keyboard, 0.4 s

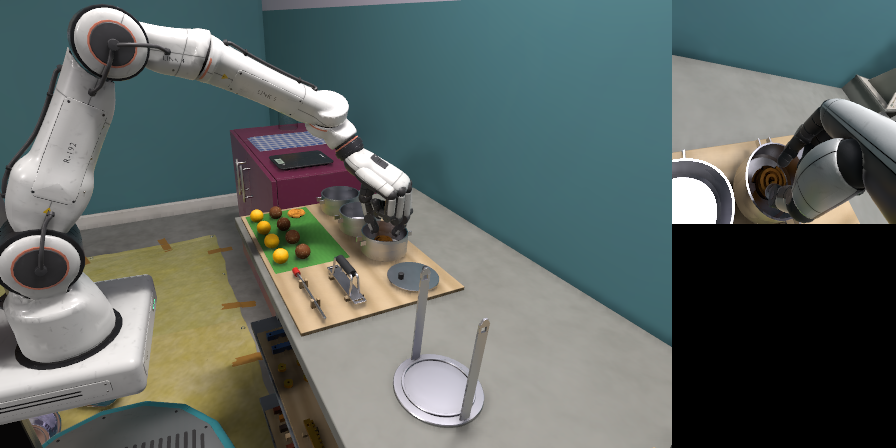R 117 438 853, 2 100 -1, 93 -2 -37, 14, tips 21 41 177, 22 91 178, 8 62 106, -14 57 94, -31 55 85. Base. Camera 508, 0 45 89, 100 0 0

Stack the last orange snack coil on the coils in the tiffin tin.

> a25 r41 w21 z8 thumb 0 -5 0 index -1 5 -1 middle -2 0 0
